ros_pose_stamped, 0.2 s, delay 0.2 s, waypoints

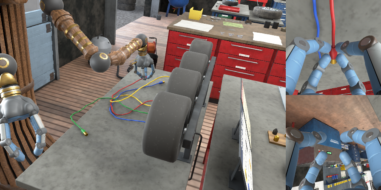R 571 -561 253, 53 -33 -78, 85 16 51, 47, tips 0 -33 179, 33 0 179, 0 33 179, -33 0 179. L 579 579 60, 15 18 -97, -96 -19 -18, 20, tips 0 19 174, 19 -1 174, 1 -20 175, -20 1 175. Base. Camera 1064 -1056 829, -25 84 -47, 94 34 10
right_pose: {position: {x: 0.5711, y: -0.5612, z: 0.2530}, orientation: {x: 0.646, y: 0.688, z: 0.064, w: 0.324}}
right_gripper: {position: 0.0472}
right_thumb: {thumb_x: 0.0000, thumb_y: -0.0334, thumb_z: 0.1788}
right_index: {index_x: 0.0331, index_y: -0.0002, index_z: 0.1786}
right_middle: {middle_x: 0.0000, middle_y: 0.0335, middle_z: 0.1786}
right_ring: {ring_x: -0.0335, ring_y: -0.0002, ring_z: 0.1788}
left_pose: {position: {x: 0.5785, y: 0.5788, z: 0.0599}, orientation: {x: -0.773, y: 0.624, z: -0.002, w: 0.115}}
left_gripper: {position: 0.0197}
left_thumb: {thumb_x: 0.0000, thumb_y: 0.0193, thumb_z: 0.1743}
left_index: {index_x: 0.0191, index_y: -0.0005, index_z: 0.1742}
left_middle: {middle_x: 0.0009, middle_y: -0.0200, middle_z: 0.1750}
left_ring: {ring_x: -0.0198, ring_y: 0.0011, ring_z: 0.1754}
base: {forward: 0.0000, left: 0.0000, turn_left: 0.000}

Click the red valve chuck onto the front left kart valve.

right_pose: {position: {x: 0.5708, y: -0.5618, z: 0.2527}, orientation: {x: 0.646, y: 0.688, z: 0.065, w: 0.324}}
right_gripper: {position: 0.0468}
right_thumb: {thumb_x: 0.0000, thumb_y: -0.0333, thumb_z: 0.1788}
right_index: {index_x: 0.0333, index_y: -0.0002, index_z: 0.1786}
right_middle: {middle_x: 0.0000, middle_y: 0.0331, middle_z: 0.1786}
right_ring: {ring_x: -0.0338, ring_y: -0.0005, ring_z: 0.1788}
left_pose: {position: {x: 0.5824, y: 0.5467, z: 0.1522}, orientation: {x: -0.746, y: 0.650, z: -0.060, w: 0.135}}
left_gripper: {position: 0.0046}
left_thumb: {thumb_x: 0.0000, thumb_y: 0.0094, thumb_z: 0.1694}
left_index: {index_x: 0.0033, index_y: 0.0006, index_z: 0.1654}
left_middle: {middle_x: -0.0010, middle_y: -0.0030, middle_z: 0.1651}
left_ring: {ring_x: -0.0018, ring_y: -0.0019, ring_z: 0.1644}
base: {forward: -0.0002, left: 0.0008, turn_left: 0.000}
